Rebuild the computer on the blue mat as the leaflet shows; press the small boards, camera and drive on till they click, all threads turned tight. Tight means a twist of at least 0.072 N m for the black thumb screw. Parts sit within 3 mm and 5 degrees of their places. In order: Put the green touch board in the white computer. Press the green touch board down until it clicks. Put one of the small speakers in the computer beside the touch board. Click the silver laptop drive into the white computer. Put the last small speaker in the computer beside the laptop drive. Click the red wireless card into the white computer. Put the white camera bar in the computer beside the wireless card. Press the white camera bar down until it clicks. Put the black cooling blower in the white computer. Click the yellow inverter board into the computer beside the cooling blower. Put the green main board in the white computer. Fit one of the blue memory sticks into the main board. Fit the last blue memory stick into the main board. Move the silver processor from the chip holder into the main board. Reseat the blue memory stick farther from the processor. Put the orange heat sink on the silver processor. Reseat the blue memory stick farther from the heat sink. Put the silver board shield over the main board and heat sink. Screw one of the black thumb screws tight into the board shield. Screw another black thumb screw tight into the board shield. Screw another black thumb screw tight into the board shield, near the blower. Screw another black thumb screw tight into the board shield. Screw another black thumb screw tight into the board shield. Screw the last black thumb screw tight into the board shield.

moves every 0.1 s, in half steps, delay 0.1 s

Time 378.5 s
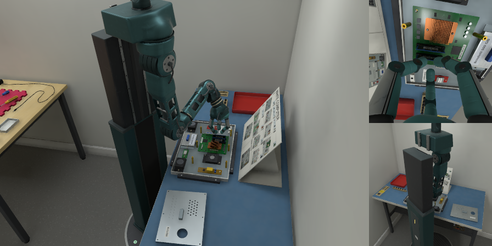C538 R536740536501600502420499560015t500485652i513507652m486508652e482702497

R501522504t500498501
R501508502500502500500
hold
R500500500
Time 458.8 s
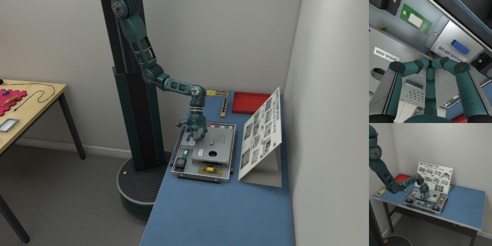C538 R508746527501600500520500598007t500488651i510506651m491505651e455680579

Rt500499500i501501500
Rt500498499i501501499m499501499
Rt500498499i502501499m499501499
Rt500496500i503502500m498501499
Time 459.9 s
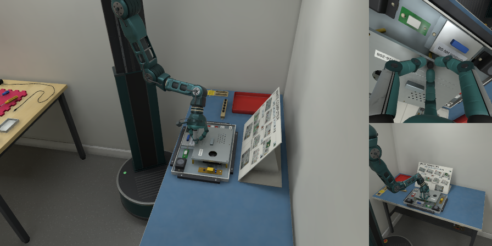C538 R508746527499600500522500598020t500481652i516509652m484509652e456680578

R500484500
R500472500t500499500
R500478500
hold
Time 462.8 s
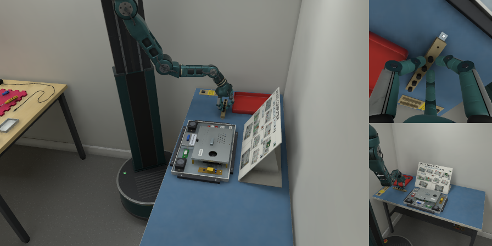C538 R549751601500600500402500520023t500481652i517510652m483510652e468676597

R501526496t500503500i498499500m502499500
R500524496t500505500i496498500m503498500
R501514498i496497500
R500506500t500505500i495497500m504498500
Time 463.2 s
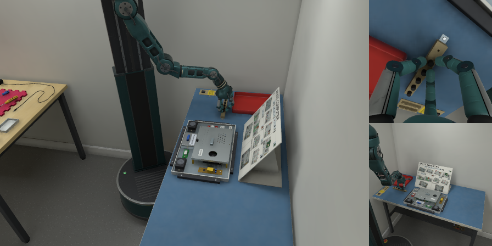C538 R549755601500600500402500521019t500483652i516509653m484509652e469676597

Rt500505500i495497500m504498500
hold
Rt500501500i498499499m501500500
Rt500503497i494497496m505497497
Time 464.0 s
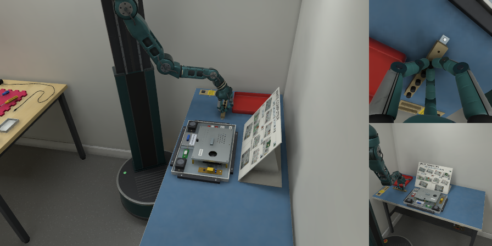C538 R549756601501600500402501521008t500489652i510506652m488507652e470676597

R500486500
R498470499
R494458500502500501500t500507497
R484454496
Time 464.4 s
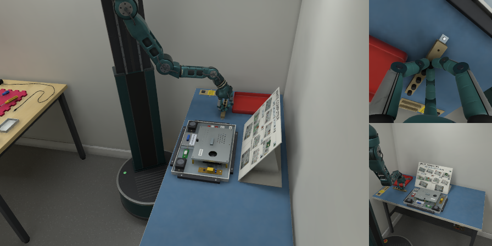C538 R549753601501600500402501521008t500489652i510506652m488507652e468676597

R469454492
R451460488499498502500
R437466484499496502500
R434470483500496500500
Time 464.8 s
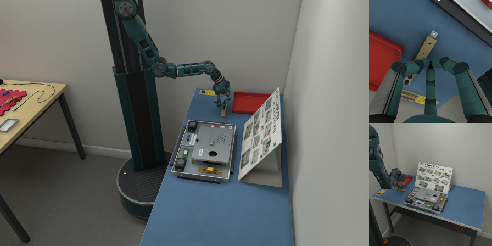C538 R543743599500600500402500520008t500489652i510506652m488507651e460680596

R441478486500496500500
R455484489
R474492494
hold
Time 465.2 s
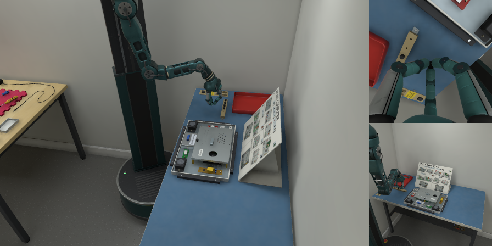C538 R531738596501600500402501518008t500488652i510506652m488507651e448683594

hold
hold
B501500501
B508500510
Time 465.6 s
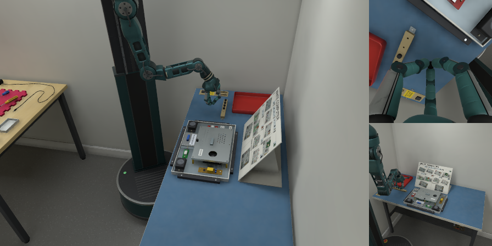C538 R530738596500600500402500518008t500488652i510506652m488507651e447683594

B521500527
R503500499500498500500 B535501547
B544502560
B548503565
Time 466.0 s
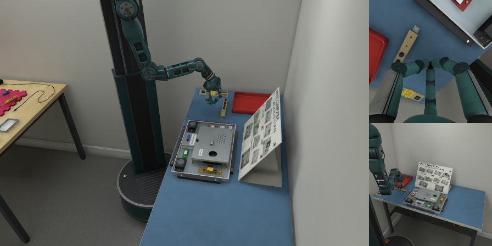C538 R533738597501600500401501511008t500488652i510506652m488507651e450683588

B545503560
B536502548
B523501529
R495498507 B511500507
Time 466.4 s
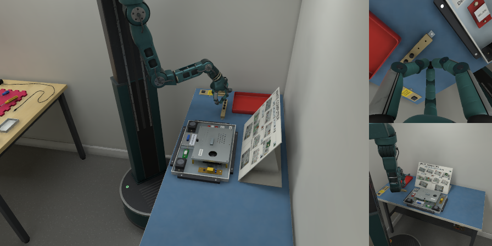C538 R542738597500600501400500493008t500488652i510506652m488507651e461683576

R495498504t500508496i491495496m509494495 B512500485
B524499464
R500500493 B539498448
R507504486502502501500 B547498438
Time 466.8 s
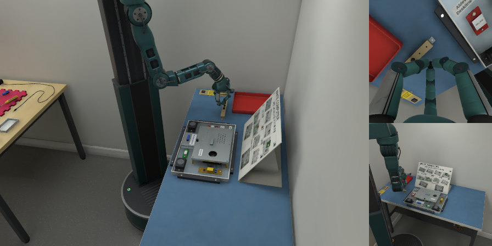C538 R544738591501600499400501495008t500488652i510506652m488507651e464683570

Rm509493495 B549498438
Rm509493495 B544498443
Rm509493495 B532499457
Rm509493495 B517500477
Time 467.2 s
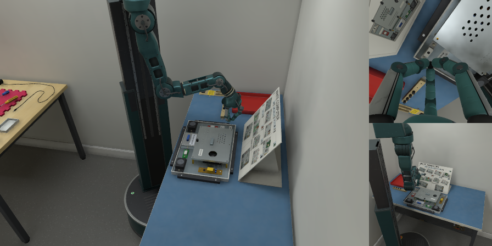C538 R554739553500600501401500513008t500488652i510506652m488507652e470683549

Rm509493495
R498498510m509493495
Rm509493495
Rm509493495
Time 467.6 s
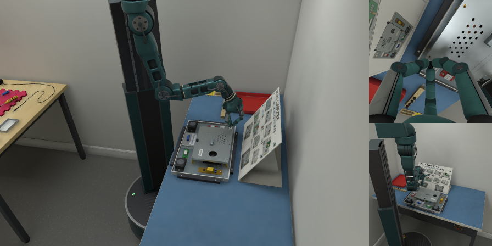C538 R553738546500600500402500518008t500488652i510506652m488507652e470683544

Rm509493495
Rm509493495
Rm509493494
Rm509493494
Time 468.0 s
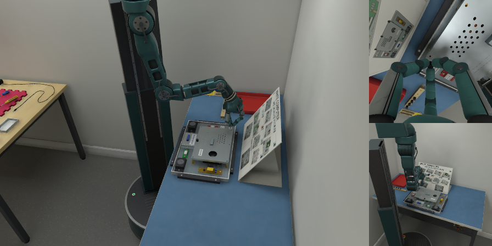C538 R553738546500600500402500517008t500488652i510506652m488507652e470683544

Rm509493495
Ri491494495m509493495
Ri492495495m508493495
R499496497t500507497i493495496m507494496
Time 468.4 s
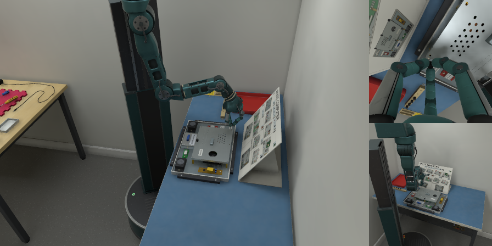C538 R553738547500600500402500517008t500488652i510506652m488507652e470683544

Rm507493496
R498508499m507493495
R500518500t500507496m507493495
R500518500m507493495
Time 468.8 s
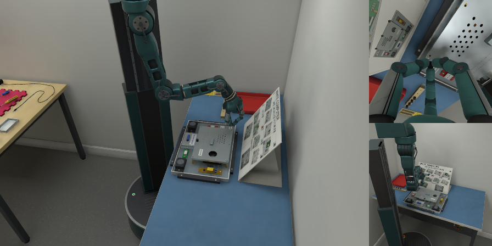C538 R553738546500600500402500517008t500488652i510506652m488507652e470683544

R500510500m507493495
R500506500m507493496
Rm507493496
Rm507493496
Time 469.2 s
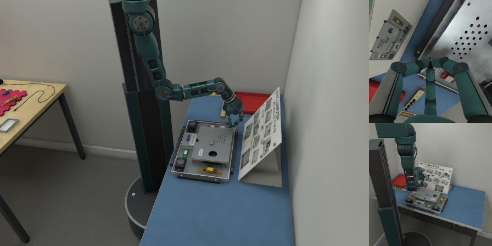C538 R553741546500600500402500517008t500488652i510506652m488507652e470683544

R500500500m507493495
Rm507493495
Rm507493495
R500500500500498500500m507493496
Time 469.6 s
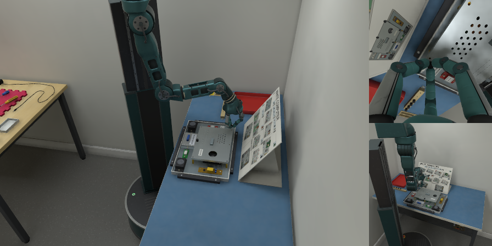C538 R553741546500600500402500517008t500488652i510506652m488507652e470683544

R501502498500492500500m507493496
R501504498500488500500i493495496m507493496
R503506499500486500500i493496496m507493495
R503506499500486500500i493495496m508493495
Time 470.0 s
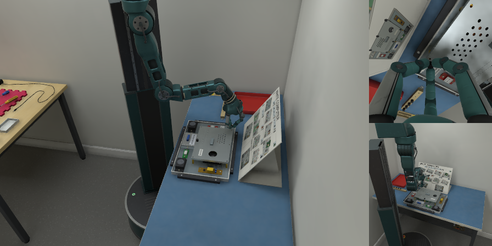C538 R554742546500600500401500513008t500488652i510506652m488507652e470683544

R501508498i493495496m508492495
R500508500i493495496m507493495
R499510502t500508496i493495496m507493495
R500508500i493495496m507493495
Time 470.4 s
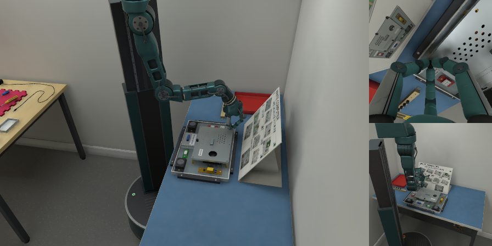C538 R554743546500600500400500507008t500488652i510506652m488507652e470683543

R500508500m508492495
R498510499502500501500i492494495m508492495
Rm508492495
Rm508492495
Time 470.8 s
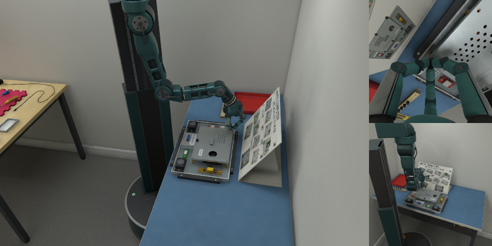C538 R554744546501600500400501506008t500489652i510506652m489507651e470683543

Rm508492495
Rm508492496
R497506501m508492496
R497502501m508492496
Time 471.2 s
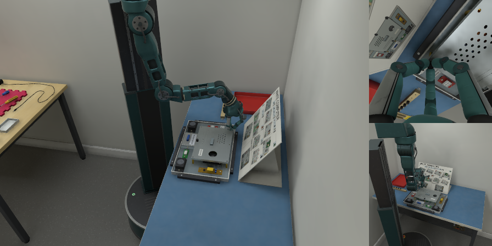C538 R554744546501600501400501506008t500489652i510506652m489507651e470683543

R497498501m508492495
R500496500m508492495
R500496500t499508496m508492495
Ri492495496m508492495
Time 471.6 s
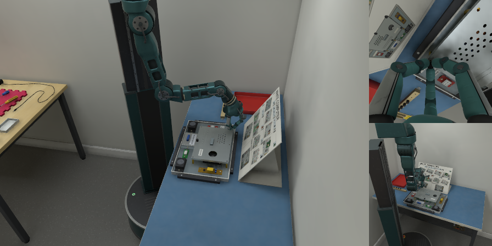C538 R554744546500600501400500506008t500489652i510506652m488507652e470683543

Ri492495496m508492495
R500500500i492495496m508492495
R500504500i493495496m508492495
R501506498t500506497i496497497m506494496
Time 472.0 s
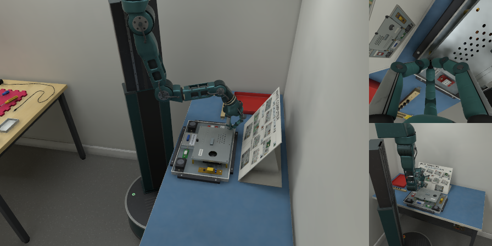C538 R554743546500600500400500506008t500489652i510506652m488507652e470683543

R500508500m506494496
R500508500i495496497m506493496
R498510499t500507497i493496497m507493496
Rt500508496i492495496m508492495
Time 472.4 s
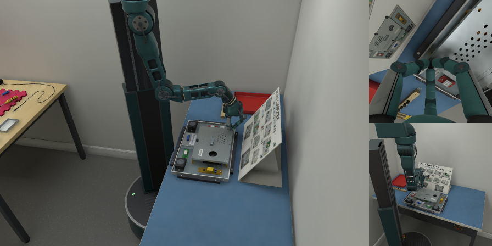C538 R554744546500600500400500506008t500489652i511506651m489507651e470683543

Ri492494496m508492495
Rm508492495
Rm508492495
R497506501m508492495
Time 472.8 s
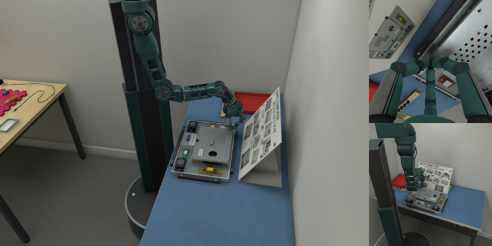C538 R554744546501600501400501506008t500489651i510506651m489507651e470683543

R497502501m508492495
R498498499i492494496m508492495
R500496500m508492495
R500496500t500507497i495496498m506493497
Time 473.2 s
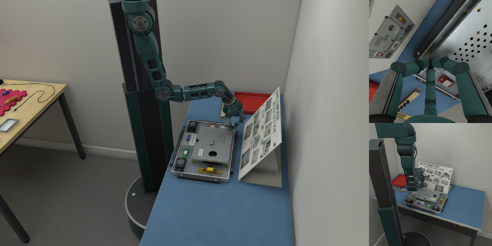C538 R554744546500600501400500506008t500489651i510506652m489507651e470683543

R500496500t500506497i496497498m505494497
Ri495497498m505494497
R500502500m506493496
Rm506493496
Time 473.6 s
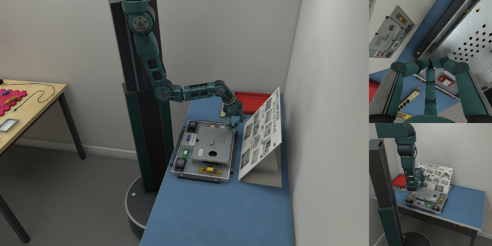C538 R554743546500600500400500506009t500489652i511506652m488507652e470683543

R500506500i495496497m506493496
R500508500i495496497m506494496
R500508500i495496497m506493496
R498510499t500507497i494495497m507493496
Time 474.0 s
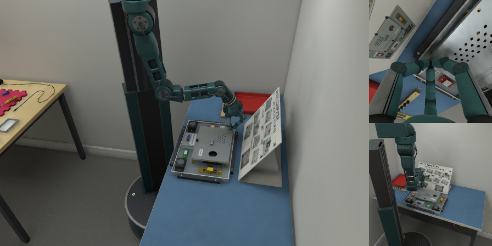C538 R554744546500600500400500506008t500489652i511506652m488507651e470683543

Rt500508496i492495496m508492495
Ri491494495m508492495
Ri491494495m508492495
Ri492494495m508492495
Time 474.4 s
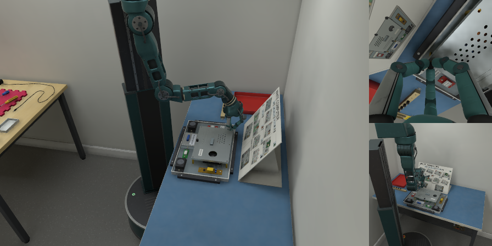C538 R554744546501600501400501506008t500489651i510506652m489507651e471683543

Ri492494495m508492495
R498502499i492494496m508492496
R498498499i492494496m508492496
R500496500m508492495
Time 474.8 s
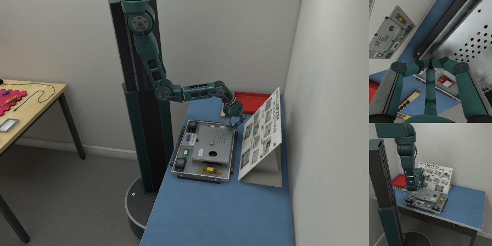C538 R554744546500600501400500506008t500489651i510506652m489507651e470683543

R500496500t500506497i494496497m506493496
R498496499i495496497m505494496
Ri495496497m505494496
R497502501i495496497m506493496
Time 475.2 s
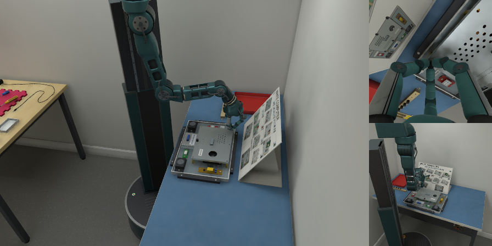C538 R554743546500600500400500506008t500489651i511506652m488507652e470683543

R500504500m506493496
R500506500m506493496
R500508500m506493496
R500508500m506493496
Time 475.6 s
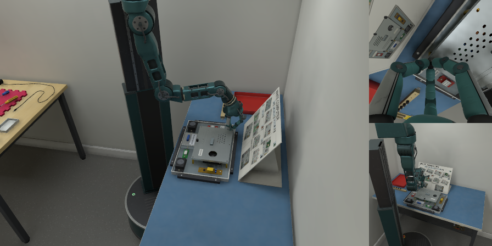C538 R554744546500600500400500506008t500489651i511506652m488507651e470683543

R500506500m506493496
Rm506493496
R498502499m506493496
Ri494496497m507493496
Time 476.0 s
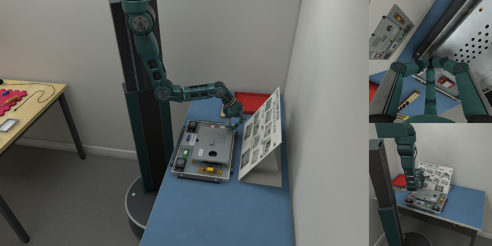C538 R554745546500600501400500506008t500488652i510506652m488507652e470683543

Ri495497497m506493496
R498500499500502500500t499508496i493495496m508492495
R498502499500510500500t499510495i490494494m510490493
R498504499500524500500t499510495i489493494m511489493
R498504499499556502500t499510495m511489493
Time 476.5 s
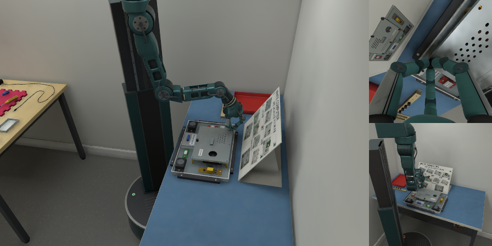C538 R554745546500600500401500511008t500489651i510506652m488507651e470683543

R498504499499582502500t499510495m511489493
R498504499499604502500t499510495i490493494m511489493
R498504499500616500500t499510495m511489493
R500504500500622500500t499510495m511489493
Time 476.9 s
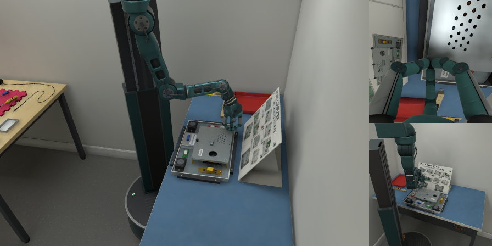C538 R554745546500600501424499565007t500489651i510506652m488507651e474682545

R500504500499624502500t499510495m511489493
R500504500499624502500t499510495m511489493
R502504501499624502500t499509496i491494495m510491494
R503504499499624502500t500504498i496497498m505496497
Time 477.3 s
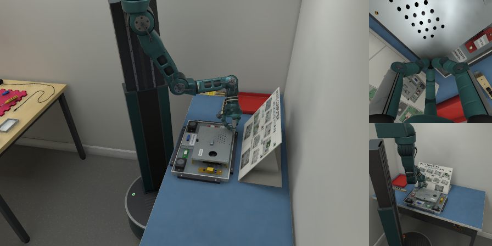C538 R553746546501600501499499600007t500489651i510506652m489507651e487678549

R503504499499622504500t500499500i499500500m499500500
R503504499499556502500t500499500i501500500
R503504499499462502500t500498500i501501500m498501500
R501502498502398501500t500498500i501501499m498501500
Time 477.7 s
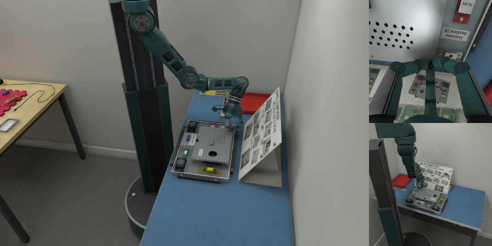C538 R554746546500600500553500585011t500487652i512507652m488507651e500671550

R499502497500378500500t500497499i503501499m496502500
R496502499500374500500t500494500i505503500m496502501
R498500499500376500500t500493501i505503501
R500500500501376498500t500493501
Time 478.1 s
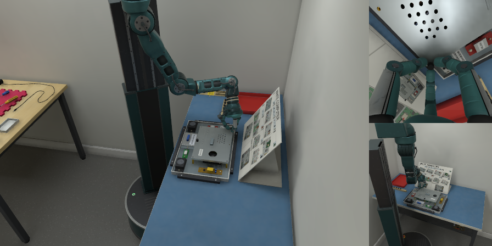C538 R553746546499600501472499596019t500483651i515509652m484509652e487678549

R501500498501378498500t500495501
R501500498501384498500t500499500m499501500
R500500500501394496500t500502500
R500500500501408496500t500504500i497498500m503498500
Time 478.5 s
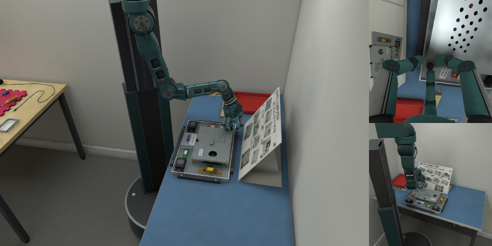C538 R554746546498600500410499544025t500478652i518510652m483510652e474682545

R501500498501438496500t500508500i496498500
R503500499501470498500t500504500m504498500
R502502501500496500500t500505500i496498500m504498500
R500502500500522500500t500501499i499499499m502499499
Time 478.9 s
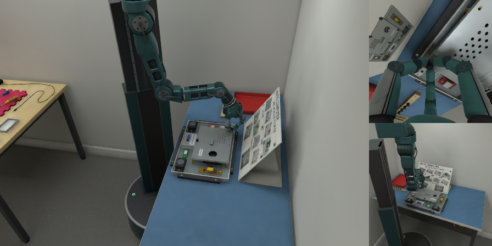C538 R554746546500600500400500508016t500484652i514508652m486508652e470683543

R498502499500556500500t500504498i495497497m506497497
R500500500500584500500t500505497i493496496m508495495
R502500501500602500500t500506497i493496496m509495495
R502500501500614500500t500506497i494496497m509495495
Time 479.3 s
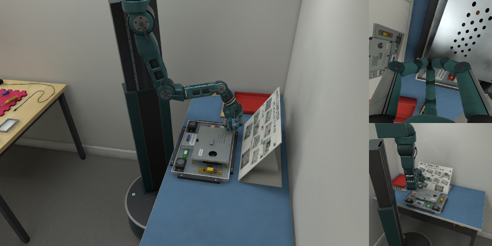C538 R553746546499600500413499549009t500486651i510506650m488507651e472683545

R503498499500620500500t500507497i494496497m510494495
R503498499500624500500
R501500498499624502500i491494495
R501500498499624502500
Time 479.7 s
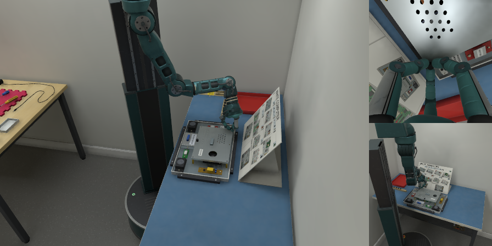C538 R554746546501600501479499598008t500488651i510506651m489507651e484679549

R501500498499622502500t500503499i496497498m504497498
R501500498499618502500t500499500i501500500m499500500
R501498496499554502500
R501500498501462503500t500498500i501501500m498501500
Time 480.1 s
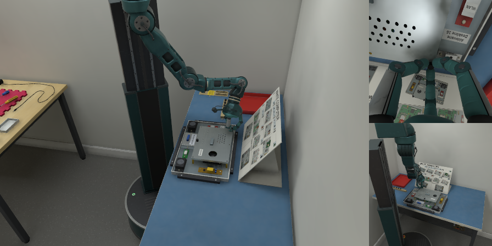C538 R554746546501600499557500582011t500487651i512507651m488507652e499672550

R500500500502398501500t500497500i501500499m498501500
R497500501502380501500t500497500i501500499m497502500
R497500501500378500500m498501500
R500502500501378498500m498501500
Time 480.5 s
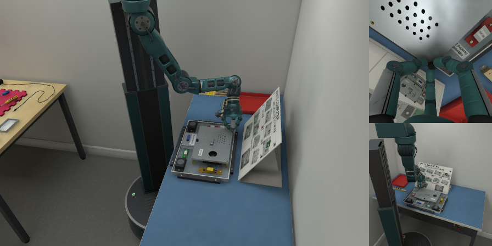C538 R554746546499600500494500600015t500484651i514508651m486508651e491676550

R500502500501376498500t500498501i502501501m498501501
R500500500501376498500t500497502i503502502m498501501
R500500500501384498500m498501501
R499500502503394499500t500498501
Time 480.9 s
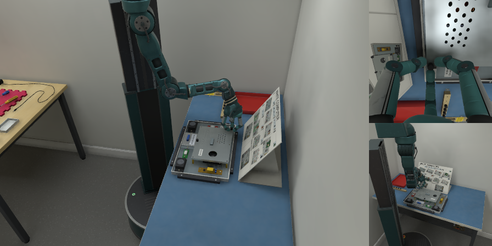C538 R554746546499600499420499560020t500482652i516509652m484509652e477682546

R500500500503410499500t500503500i498499500m503498500
R500500500501440496500t500505500i496498500m504498500
R500500500501470498500t500505500i496498500
R500500500503496499500t500504500i496498500m504498500
